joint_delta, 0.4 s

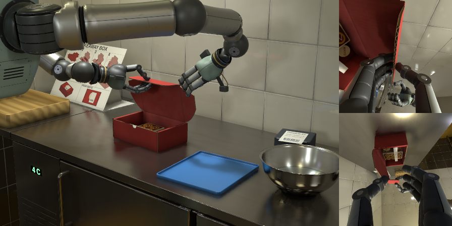R joints 97 42 -109 62 -54 54 -52, 662 -220 241, 0 74 -67, -100 4 4, 33, tips 0 -26 145, 23 24 147, 0 25 147, -23 24 147. L joints 79 35 -116 107 29 -42 -98, 673 -2 228, 86 -46 -20, 22 -1 97, 1, tips 0 8 142, 23 -9 145, 0 -11 146, -23 -14 148. Torso joints 821. Base. Camera -647 -1257 632, 73 63 -28, 65 -76 0

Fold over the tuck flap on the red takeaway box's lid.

R458548578603591296547501t500500500i500500500m500500500r500500500 L578537601537131515786508t500506500i500495499m500496500r500496499 T498 B500500500
